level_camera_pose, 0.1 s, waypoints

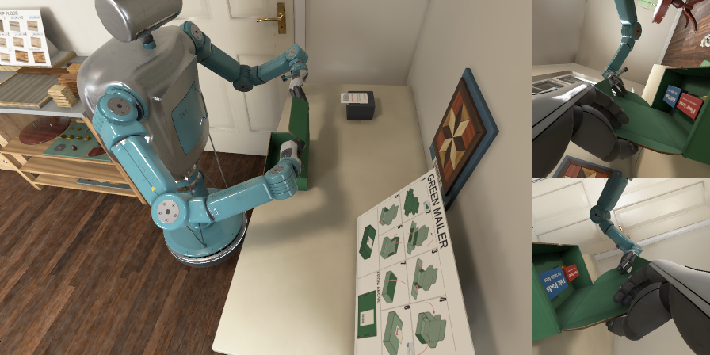R 48 642 641, 47 75 46, -15 -45 88, 24, tips 14 28 123, 21 64 124, 4 71 125. L 83 639 906, 33 75 -57, 37 46 81, 29, tips 14 -25 124, 21 -68 125, 4 -70 126. Base. Camera 1561, -7 74 66, 100 10 0
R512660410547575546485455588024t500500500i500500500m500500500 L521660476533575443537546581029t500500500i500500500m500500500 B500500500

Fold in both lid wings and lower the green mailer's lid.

R509660412562565543500444583007t502507499i500498500m500495499 L518660476549564442522556580022t502496499i500502500m500502499
